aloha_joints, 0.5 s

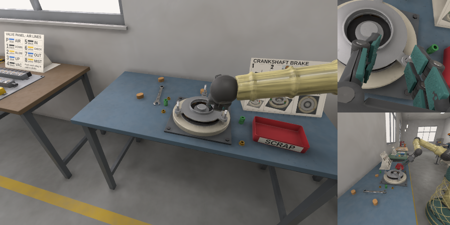R joints 145 64 35 135 -124 -78 -75, 648 -396 185, 60 -38 -70, -56 -83 -4, 49. Torso joints 568. Base. Camera 132 -25 609, 75 -22 -62, -28 -96 0
[2.533, 1.124, 0.604, 2.360, -2.159, -1.368, -1.303, 0.44, 0.568, 0.000, 0.000, 0.000]

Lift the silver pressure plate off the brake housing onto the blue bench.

[2.353, 0.858, 0.612, 2.486, -2.518, -1.590, -0.935, 0.44, 0.567, 0.000, 0.000, 0.000]
